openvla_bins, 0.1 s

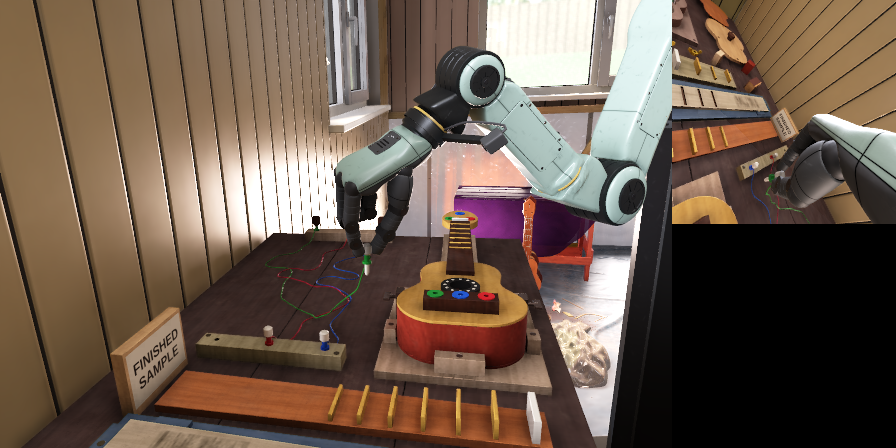R 42 28 677, -10 89 44, -95 5 -31, 2, tips 19 40 149, 22 67 150, 8 55 76, -14 51 68. Base. Camera 397, -5 -96 -28

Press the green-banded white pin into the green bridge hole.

146 128 126 128 136 130 0 128 128 128 128 128 128 128 128 128 128 128 128 128 128 128
